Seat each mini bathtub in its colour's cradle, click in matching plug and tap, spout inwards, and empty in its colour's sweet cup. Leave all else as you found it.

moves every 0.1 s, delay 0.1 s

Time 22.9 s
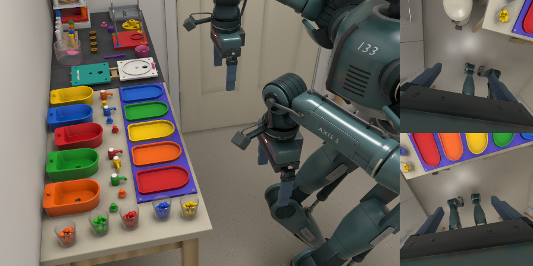C539 R513649487500600501479499598110e522605560 L535665407501600500479500598110e588619356

hold
R500498500 L500498500
R500491500e500491500 L500491500e500491500
R500483500e500482500 L500483500e500482500
R500477500e500478500 L500477500e500478500
R500474500e501477499 L500474500e499478500
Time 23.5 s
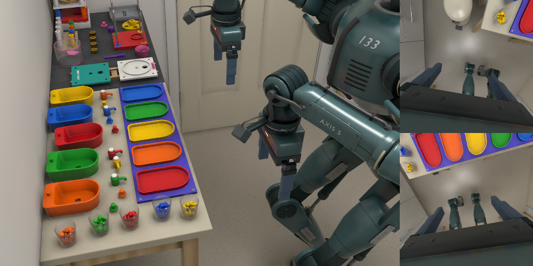C539 R513643487500600501479499598110e522601560 L535659407501600500479500598110e588615356

R500476500e500478499 L500476500e499479500
R500478500e500479500 L500479500e500478500
R500481500e500480500 L500481500e500479500
R500480500e500480500 L500480500e500480500
R500480500e500480500 L500480500e500480500
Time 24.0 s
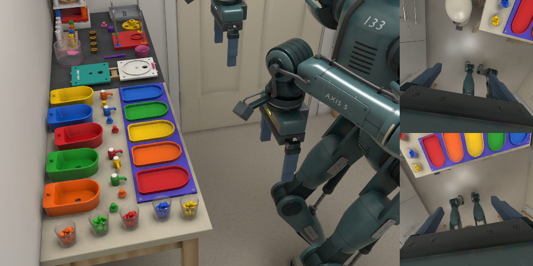C539 R513631487500600501479499598110e522589560 L535647407501600500479500598110e588604357

R500485500e499482501 L500485500e500482500
Re499489501 L500493500e501489500
hold
hold
R500499500
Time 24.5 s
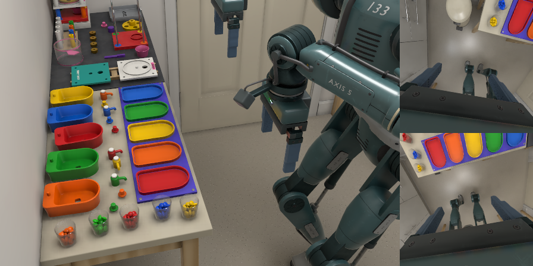C539 R513626487500600501479499598110e522582560 L535642407501600500479500598110e588596356

hold
R500499500
B502498500
B506494500
B511488501
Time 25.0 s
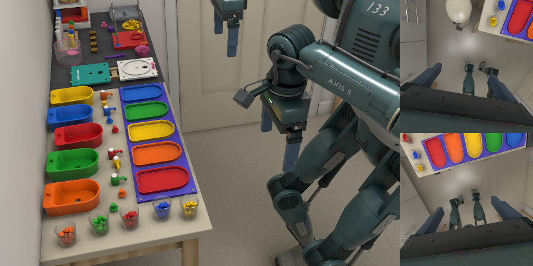C539 R512626487500600501479499598110e521582561 L534642408501600500479500598110e587596357

B516483501
B520479501
B524475501
B528472501
B531469501
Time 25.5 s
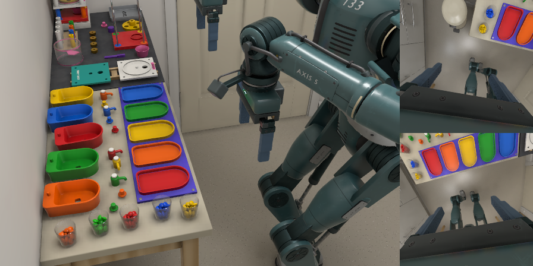C539 R498626496500600501479499598110e507582570 L520642417501600500479500598110e574596366

B533466501
B534464501
B535464502
B536463502
B536463502
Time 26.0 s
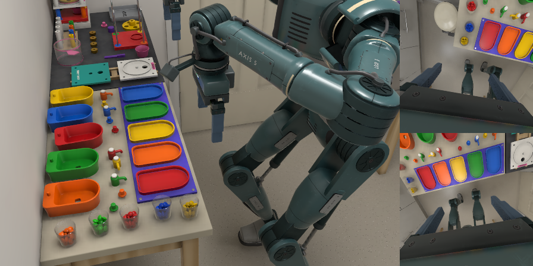C539 R478626509500600501478499598110e489582581 L500642430501600500478500598110e557596378

B535464501
B533466501
B530468501
B528471501
B525475501
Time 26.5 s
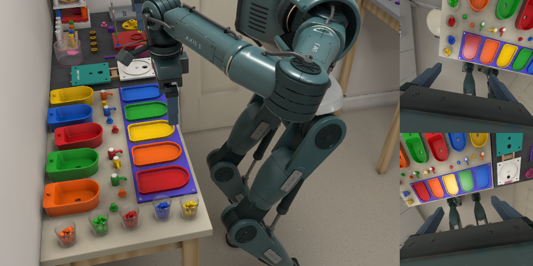C539 R456626523500600501478499597110e466582595 L479642444501600500478500597110e535596393

B522478501
B517482501
B513487501
B508492500
B503496500
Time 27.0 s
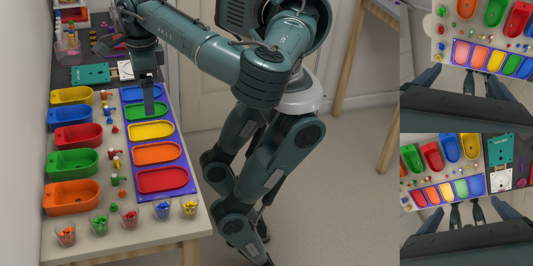C539 R444626530500600501477499597110e453582603 L467642452501600500477500597110e522596401

hold
hold
hold
hold
hold
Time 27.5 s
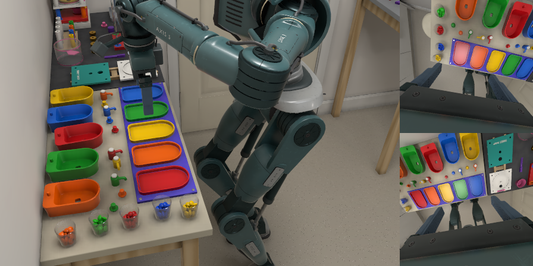C539 R444626531500600501477499597110e452582604 L467642452501600500477500597110e521596402

hold
R492510501
R484521501
R476532502
R471538502500499500500
R469540502
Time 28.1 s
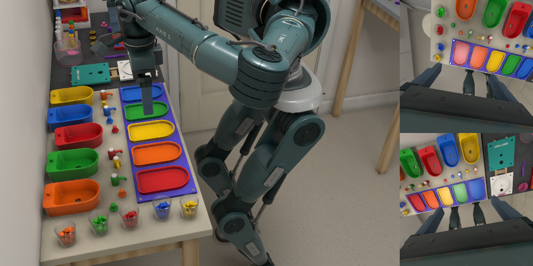C539 R438634531500600501477499597110e450587605 L467642452501600500477500597110e521596402

R468541503500499500477
R468541503
R468541502
R468541502e496517490
R468541502
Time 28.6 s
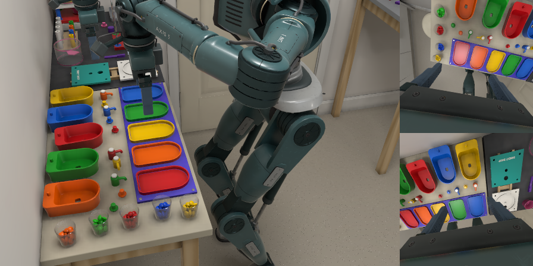C539 R421657533501600501476499597089e448599602 L467642452501600500477500597110e521596402

R469540502500499501500
R468541503
R468540502
R471537502
R477530501499499500500
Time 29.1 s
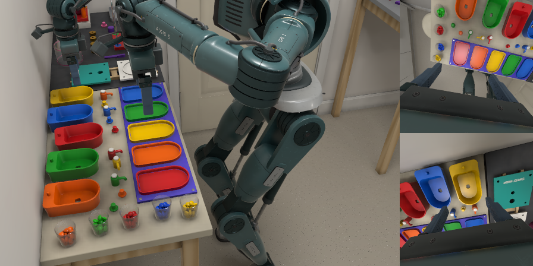C539 R403679535501600502475499597087e446610594 L467642452501600500477500597110e521596402

R484521501
R491510500
R497502499500500501500
hold
hold
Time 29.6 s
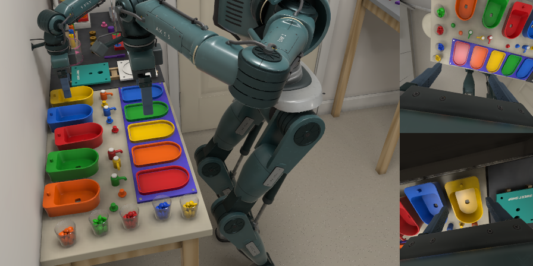C539 R396689536501600501474499596087e446616588 L467642452501600500477500597110e521596402

R502511501
R503521501501501500500
R502522501
R500516499
R500512500
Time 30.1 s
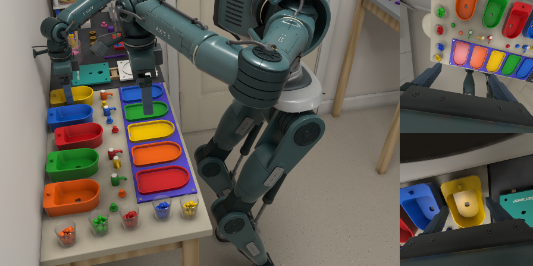C539 R397695536501600502475498597087e446619587 L467642452501600500477500597110e521596402

R500507500
hold
hold
R500500500500500500460
R500500500500500500460
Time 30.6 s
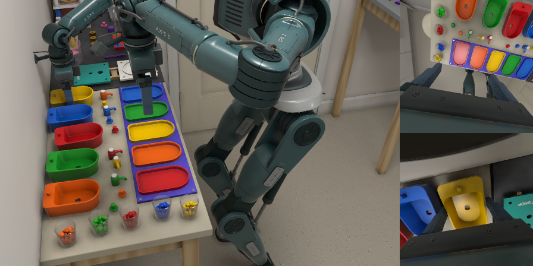C539 R397699536500600502474498597087e447621586 L467642452501600500477500597110e521596402

R500500500500500500460
R500500500500500500490
R500498500500500500490
R500487500500500500490
R502474498
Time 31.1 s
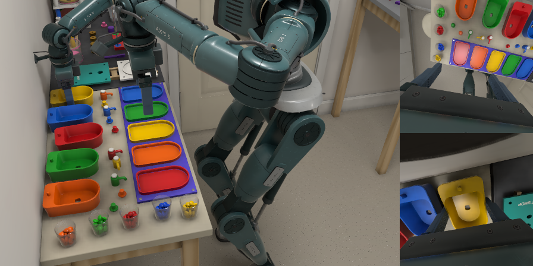C539 R397699536501600502474498597079e447621586 L467642452501600500477500597110e521596402

R512466493
R525465486
R535473481
R541483476500501500500
R544492475
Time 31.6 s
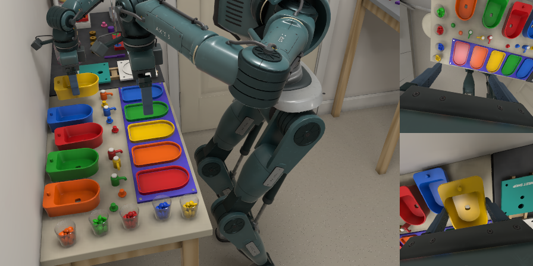C539 R409682529500600502475498597079e446611591 L467642452501600500477500597110e521596402

R547497473
R546499474
R546500474500501499500e500497485
R546500474e500497481
R546501473
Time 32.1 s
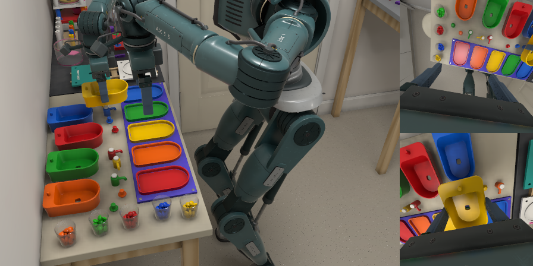C539 R431681516500600502476498597079e446610587 L467642452501600500477500597110e521596402

R546503474500500500500
R545505474500501500500
R543513476
R537519479
R523522487
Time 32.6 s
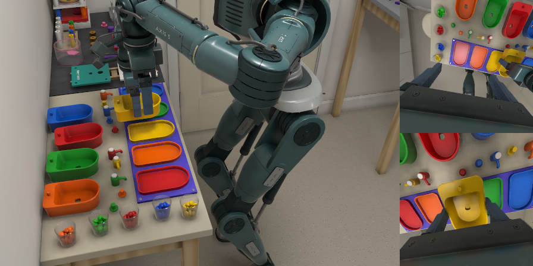C539 R457685500500600502478498597079e447614570 L467642452501600500477500597110e521596402

R510521494
R502513499
R500504500
hold
hold
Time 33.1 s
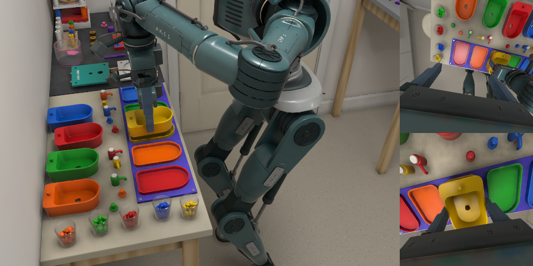C539 R461692497500600502477498597079e448617568 L467642452501600500477500597110e521596402

R501500499499500503500
R502500499498500505500
R501501499
R500503500
R500506500
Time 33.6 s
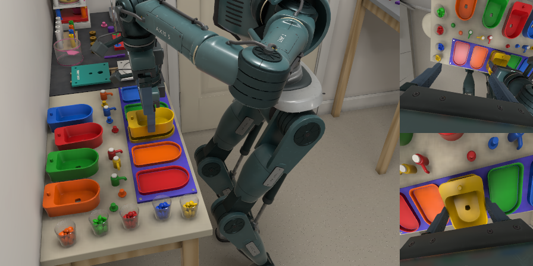C539 R462692497495600500477499597079e448616568 L467642452501600500477500597110e521596402

R500508500
R500508500
R500506500
R500504500
R500503500
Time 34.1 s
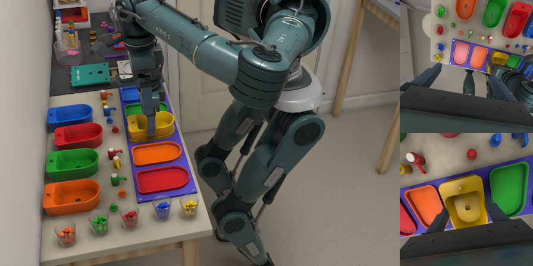C539 R462696497496600500477499597079e449619567 L467642452501600500477500597110e521596402

hold
hold
R500501500500500500511
hold
hold
hold
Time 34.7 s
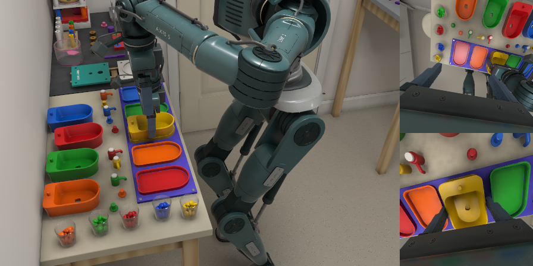C539 R462696497496600500477499597090e449619567 L467642452501600500477500597110e521596402

R500493500
R500481500
R489477502
R471485506
R455494509500500499503
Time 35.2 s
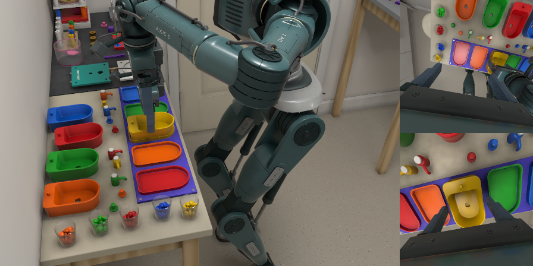C539 R459689498495600500477499597090e447615570 L467642452501600500477500597110e521596402

R449498511
R448499511500499499500
R447500510
R447501510501500499500
R448501511
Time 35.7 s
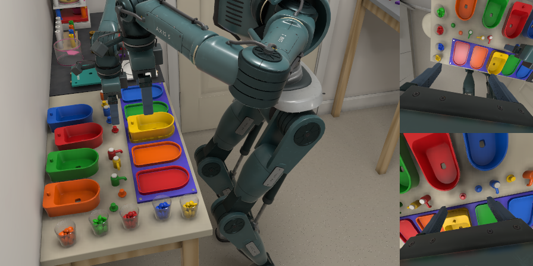C539 R431689504498600500477499597093e447615575 L467642452501600500477500597110e521596402

R448500511500499499500
R449500510
R456500509500500500500
R467500506
R480500503
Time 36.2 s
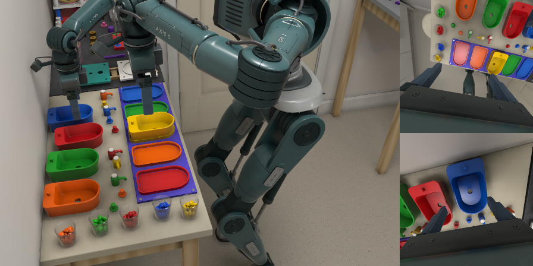C539 R405689510500600501476499597093e448617568 L467642452501600500477500597110e521596402

R491500501
hold
R500500500500500500500
hold
hold
R499511501501500500500
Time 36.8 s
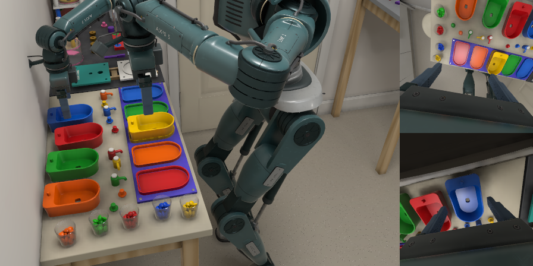C539 R401689510500600501476499597093e449618566 L467642452501600500477500597110e521596402

R498521502
R499522501
R500517500
R500510500
R500506500
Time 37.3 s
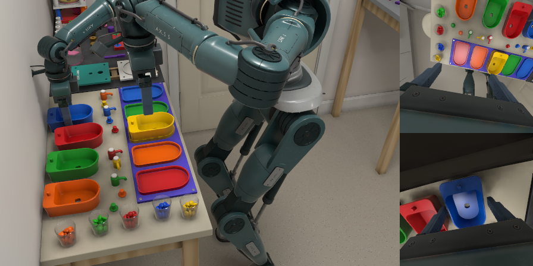C539 R401697511500600502476498597093e450622563 L467642452501600500477500597110e521596402

R500503500
hold
hold
R499500500500500500460
R499500500500500500460
R500500500500500500460
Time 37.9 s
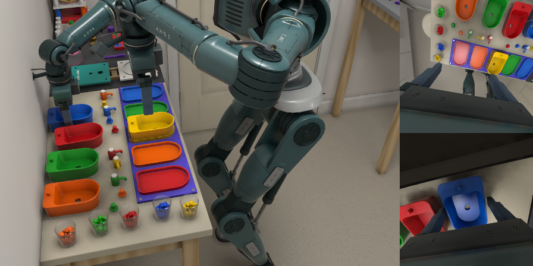C539 R401699511500600502476498597093e451623562 L467642452501600500477500597110e521596402

R501500500500500500460
R500500500500500500490
R500500500500500500490
R500498500500500500490
R500488500
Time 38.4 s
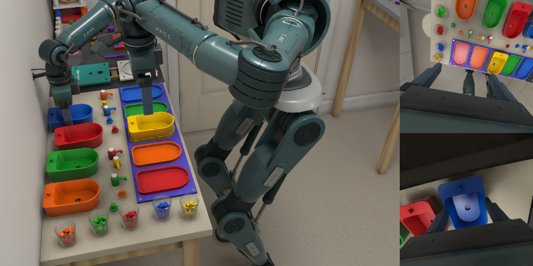C539 R401699511500600502476498597079e451623562 L467642452501600500477500597110e521596402

R502477502
R511471508
R521472516
R530478524
R537487528
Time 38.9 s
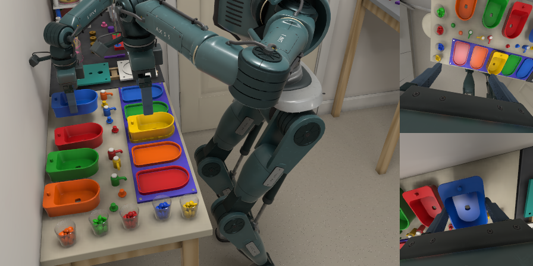C539 R409686517499600502476498597079e446614580 L467642452501600500477500597110e521596402

R540494530
R540497530
R540499530500501499500
R540501530e506494538
R540502531e507493534
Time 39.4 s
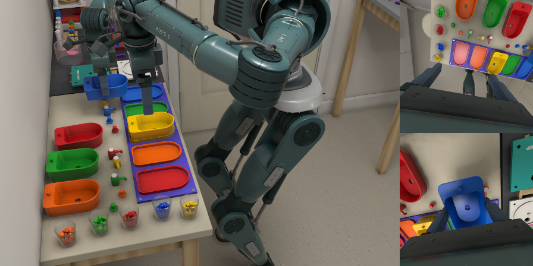C539 R431684533499600501477499597079e448610603 L467642452501600500477500597110e521596402

R540504530e509498534
R539508529e510504531
R536512527e510504527
R524516518
R511517508
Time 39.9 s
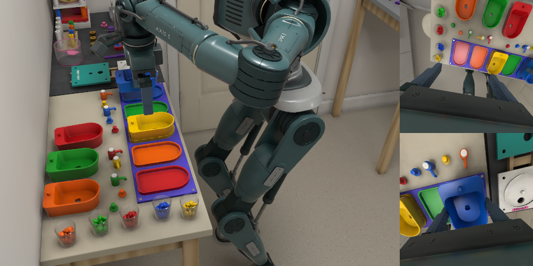C539 R450688546500600501477499597079e453611618 L467642452501600500477500597110e521596402

R503513502
R500504500
hold
hold
R500503500
R500507500
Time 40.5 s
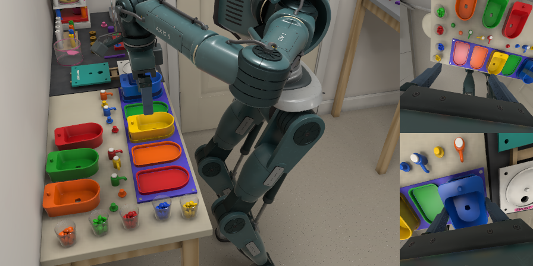C539 R451691547500600501477499597079e453613618 L467642452501600500477500597110e521596402

R501508500
R500508500
R500507500
R500506500
R500505500
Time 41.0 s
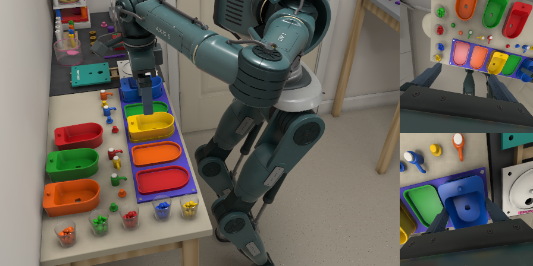C539 R451696547500600501477499597079e453615617 L467642452501600500477500597110e521596402

R500503500
hold
hold
R500501500500500500511
hold
hold
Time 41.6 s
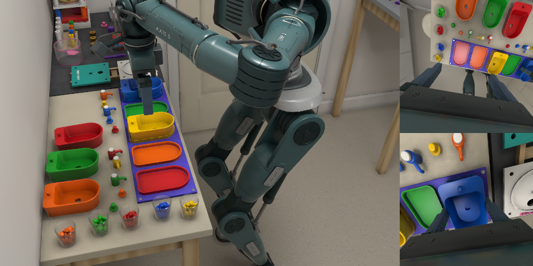C539 R451697547500600501477499597085e453616617 L467642452501600500477500597110e521596402

R500500500
R500493500 L495505498
R500480500 L487513493
R499470508500503500500 L478522489500501500500
R497466524500507500500 L470530485
